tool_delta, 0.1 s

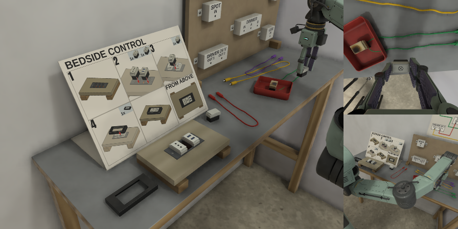R 507 465 1030, 0 100 0, 77 0 64, 43. Base. Camera 546, 0 55 83, 100 0 0

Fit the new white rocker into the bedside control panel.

R498458472500500487486 B500500500
